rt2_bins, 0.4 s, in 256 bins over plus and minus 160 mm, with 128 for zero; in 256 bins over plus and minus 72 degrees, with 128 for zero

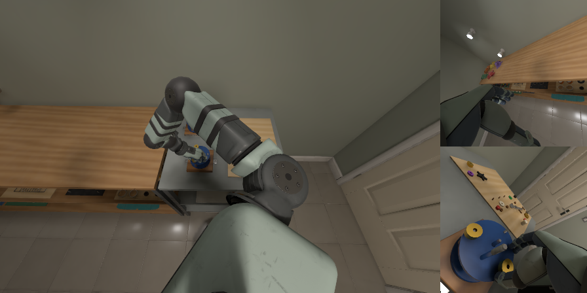R 405 -289 91, 0 0 -100, -82 -58 0, 47, tips 13 9 104, 20 68 105, 5 68 105, -8 34 55. L 511 278 422, 0 0 -100, -100 0 0, 81, tips 13 10 103, 18 -89 104, 3 -89 105, -11 -90 102. Base. Head -54 55. Camera 97 -57 734, 33 -46 -82, -81 -59 0

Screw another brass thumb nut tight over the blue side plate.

0 115 113 128 128 128 128 113 128 129 128 128 128 128 128 128 128 128 128 128 128 128 128 128 128 128 0 128 128 128 128 128 128 128 128 128 128 128 128 128 128 128 128 128
